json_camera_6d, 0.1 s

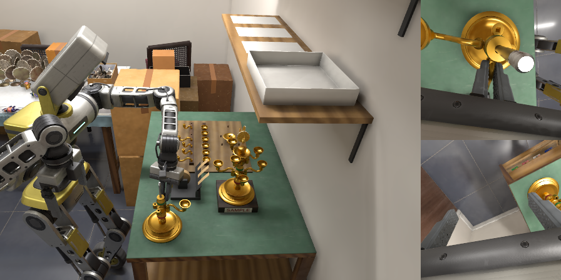R -370 148 824, -5 81 58, 21 -56 80, 110. L -165 206 1134, -12 92 36, -95 -22 22, 9. Base. Camera 966, 5 -81 -58
{"right": {"position": [-0.370, 0.148, 0.824], "rotation": [-0.977, -0.159, 0.142, 0.208, -0.563, 0.800], "gripper": 0.110}, "left": {"position": [-0.165, 0.206, 1.134], "rotation": [-0.284, 0.314, -0.906, -0.951, -0.215, 0.224], "gripper": 0.009}, "base": [0.000, 0.000, 0.000]}

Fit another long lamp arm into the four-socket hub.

{"right": {"position": [-0.370, 0.148, 0.824], "rotation": [-0.977, -0.159, 0.142, 0.208, -0.563, 0.800], "gripper": 0.110}, "left": {"position": [-0.162, 0.207, 1.133], "rotation": [-0.396, 0.288, -0.872, -0.907, -0.274, 0.321], "gripper": 0.000}, "base": [0.000, 0.000, 0.000]}
